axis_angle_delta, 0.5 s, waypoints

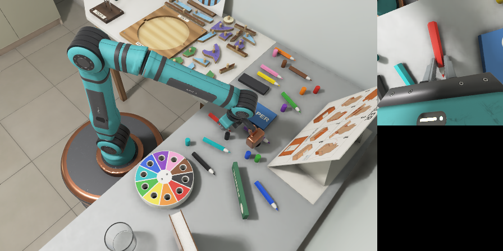R 577 147 17, -29 12 -95, 40 92 0, 20. Base. Camera 704 -513 1027, -22 50 -84, 92 39 -1

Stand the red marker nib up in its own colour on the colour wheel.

position: -0.1 0.1 2.6; rotation: -0.65 -0.69 -0.30 0.9; gripper: 1.3
base: 0.0 0.0 0.0
